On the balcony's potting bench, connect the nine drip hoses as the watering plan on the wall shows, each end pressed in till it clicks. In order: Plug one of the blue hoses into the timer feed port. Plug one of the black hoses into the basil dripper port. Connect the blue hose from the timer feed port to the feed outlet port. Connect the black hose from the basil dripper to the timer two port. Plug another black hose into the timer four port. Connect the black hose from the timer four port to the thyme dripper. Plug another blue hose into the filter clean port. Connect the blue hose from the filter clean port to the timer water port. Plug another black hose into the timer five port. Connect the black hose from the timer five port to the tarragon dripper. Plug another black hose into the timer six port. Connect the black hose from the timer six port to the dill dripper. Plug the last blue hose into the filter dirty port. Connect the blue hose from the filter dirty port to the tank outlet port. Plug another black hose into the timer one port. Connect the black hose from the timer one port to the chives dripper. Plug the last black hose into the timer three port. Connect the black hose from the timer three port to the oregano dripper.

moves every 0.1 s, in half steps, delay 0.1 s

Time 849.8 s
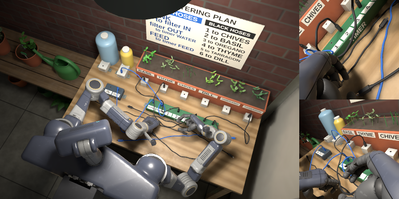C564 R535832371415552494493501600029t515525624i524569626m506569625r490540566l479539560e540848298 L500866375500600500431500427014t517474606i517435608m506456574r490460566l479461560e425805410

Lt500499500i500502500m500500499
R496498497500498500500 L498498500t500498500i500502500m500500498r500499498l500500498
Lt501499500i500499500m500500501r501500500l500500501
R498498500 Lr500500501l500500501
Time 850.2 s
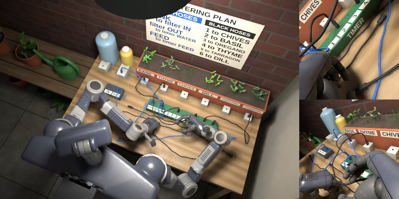C564 R534832370414551492492502600028t515525624i524568625m506568625r490540566l479539560e540848297 L500868375500600500431500427010t517471606i518437608m506457572r490460565l479461558e424807409

Lm500500502
L498498500
hold
hold
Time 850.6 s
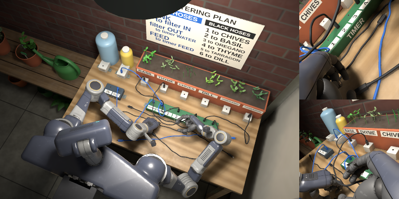C564 R534832370415551492492502600028t515525624i524568625m506568625r490540566l479539560e540847297 L500868375500600500431500427011t518471606i518435608m506457574r490460566l479461560e424807409

L498498500
hold
hold
hold
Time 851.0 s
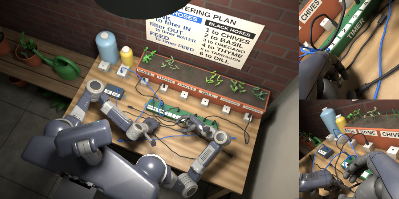C564 R534832370415551492492502600028t515525624i524568625m506568625r490540566l479539560e540847297 L500868375500600500431500427011t518471606i518435608m506457574r490460566l479461560e424807409

hold
hold
hold
L497512493
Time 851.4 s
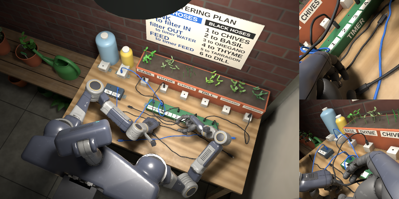C564 R534832370415551492492502600028t515525624i524568625m506568625r490540566l479539560e540847297 L500868375500600500431500427011t518471606i518435608m506457574r490460566l479461560e424807409

L498524490
L497526491
L497524495
L497522495
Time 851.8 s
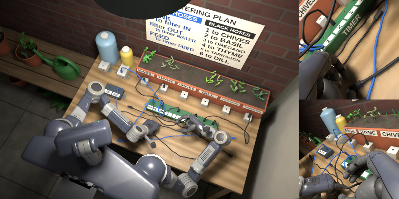C564 R534832370415551492492502600028t515525624i524568625m506568625r490540566l479539560e540847297 L500873374500600500431500427011t518471606i518435608m506457574r490460566l479461560e425809408

L498518498e502504498
L498510500
hold
hold
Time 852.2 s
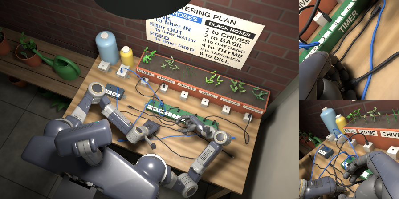C564 R534832370415551492492502600028t515525624i524568625m506568625r490540566l479539560e540848297 L500876374500600500431500427010t518471606i518435607m506457574r490460566l479461560e425811408

Lt500495501i500504501
hold
Lt500496500i501504500
Li501505500
hold
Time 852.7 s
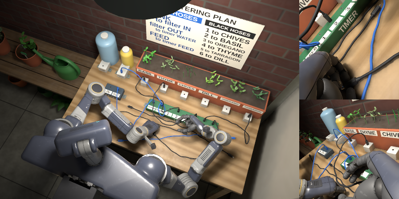C564 R534832370415551492492502600028t515525624i524568625m506568625r490540566l479539560e540848297 L500876374500600500431500427004t518467606i518439607m506457574r490460566l479461560e425811408

Lt500502500i499500500
Lt500500499i500501499m500500499r500500499l500500499
Lt500498498i500502499m500500497r500500497l501500497
hold
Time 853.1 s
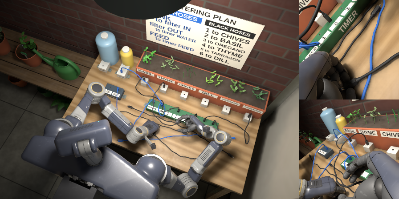C564 R534832370414551492492502600028t515525624i524568625m506568625r490540566l479539560e540848297 L500876374500600500431500427004t518468606i518440607m506457574r490460566l478461559e425811408

Lt500497499i500503499m500500497r500500497l501500497
Lm500500497r500500497l501500497
Li500504499m500500497
Lt500497499m500500497r500500497l500500498
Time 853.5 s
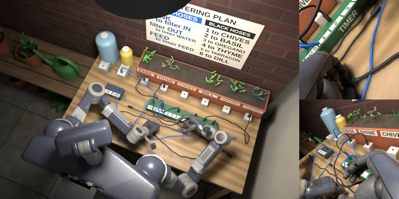C564 R534832370415551492492502600028t515525624i524568625m506568625r490540566l479539560e540848297 L500876374500600500431500427003t518466606i518441607m506457569r490460562l479461556e425811408

R494500499 L498490500t500495498i501505498m500500497r500499497l500499498
R490502498e499498494 L500472498499496496500t500494498i501506498m500500497
R488502498e500498488 L504454499496490489500i501506497m500500497r500499498l500499498
R486500498e500498488 L507448497493484481500t501493497i501506497r500499498l500499498
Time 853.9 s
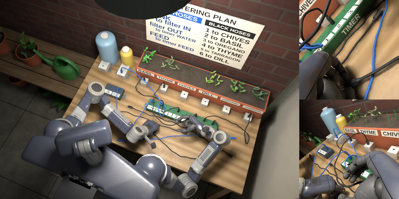C564 R533832370414551492492502600028t515525624i524568625m506568625r490540566l479539560e540847296 L501871373504600499434501425002t517466606i518442607m506457565r490459558l479460553e425810408

R486502498e500498488 L509448493489480476500i501507497m500499498
R486502496e500500488 L511450492490478474500l500499499
R488502496e500500490 L511452494490478474500m500499499r500499499
R488502498e500498490 L511456494492478474500
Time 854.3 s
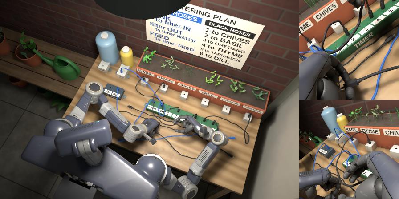C564 R531833369415551492492502600028t515525624i524568625m506568625r490540566l479539560e539847294 L504861372521598494446506416002t518465606i518442608m506456563r490459557l478459551e423811408

R486502498e497500491 L509466493491478476500
R486502496 L509480493491480478500
R486502496 L509486493491482478500
R488502498 L507490493491482478500
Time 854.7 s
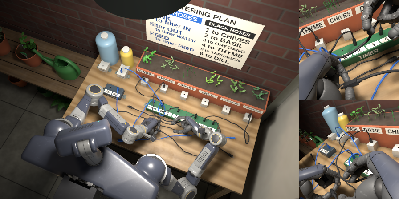C564 R529834369415551492492501600028t515525624i524568625m506568625r490540566l479539560e539848292 L507854371539592492461509408002t518465606i518442608m506455563r490458556l478458551e423815407

R488502498 L509492493493482479500
R486502498 L509492493493482479500e506520487
R486502496 L509492493493482479500e506518487
R488502496 L509492493491482478500e506520485
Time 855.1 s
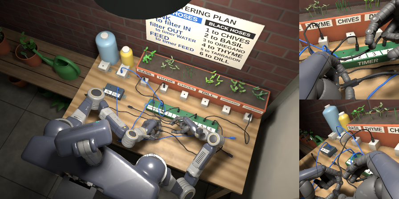C564 R526835369414551492492502600028t515525624i524568625m506568625r490540566l479539560e537849292 L510852370554584494476508403002t518465606i518442608m506455563r490458556l478458551e424820404

R488502498 L507494493491480478500
R486502498 L507492493493480479500
R486502496 L509492491493482477500
R486502496 L509492493491482478500
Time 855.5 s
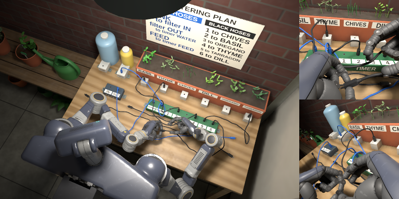C564 R524835368415551492492502600028t515525624i524568625m506568625r490540566l479539560e535850291 L513850369568573498492505400002t518465606i518442608m506455563r490458556l478458551e426825400

R486502498 L509492493493484481500
R488502498500502500500 L507494493495486483500
R490502498 L503496494496490487500
Le497512491
